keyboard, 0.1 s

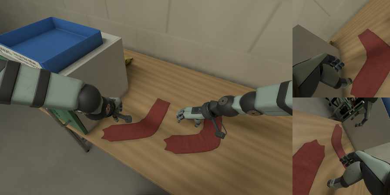R 183 534 318, 5 99 12, -94 1 35, 62, tips 13 2 105, 17 77 106, 3 77 105, -10 77 102. L -117 479 325, 0 100 1, -7 1 -100, 38, tips 12 -14 105, 18 -64 105, 3 -65 105, -11 -65 102. Base. Head 0 49. Camera 619, 0 75 66, 100 0 0

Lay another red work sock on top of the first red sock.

R> a11 r3 w17 e1 x1 thumb 0 2 0 middle 0 -2 0 L> a3 f4 w1 q1 x1
